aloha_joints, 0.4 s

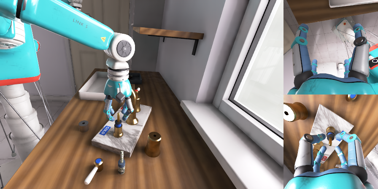R joints 82 122 -104 102 106 -67 -114, 260 -646 115, 0 -1 -100, -25 97 -1, 40, tips 0 -26 123, 27 0 123, 0 27 123, -26 0 123. L joints 108 42 -70 95 -68 98 -11, 412 74 298, 0 0 -100, 0 -100 0, 126, tips 0 73 123, 73 0 123, 0 -73 123, -73 0 123. Torso joints 404. Base. Camera 46 -966 379, 63 64 -44, 74 -67 9
[1.888, 0.737, -1.221, 1.664, -1.181, 1.705, -0.198, 1.00, 0.000, 0.073, 0.123, 0.073, 0.000, 0.123, 0.000, -0.073, 0.123, -0.073, 0.000, 0.123, 1.428, 2.136, -1.817, 1.785, 1.843, -1.176, -1.988, 0.31, 0.000, -0.026, 0.123, 0.027, 0.000, 0.123, 0.000, 0.027, 0.123, -0.026, 0.000, 0.123, 0.404, 0.000, 0.000, 0.000]

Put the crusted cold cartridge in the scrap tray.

[1.888, 0.736, -1.221, 1.663, -1.182, 1.705, -0.198, 1.00, 0.000, 0.073, 0.123, 0.073, 0.000, 0.123, 0.000, -0.073, 0.123, -0.073, 0.000, 0.123, 1.468, 2.193, -1.780, 1.659, 1.881, -1.303, -2.182, 0.24, 0.000, -0.022, 0.123, 0.023, 0.000, 0.123, 0.000, 0.022, 0.123, -0.021, 0.000, 0.123, 0.404, 0.000, 0.000, 0.000]
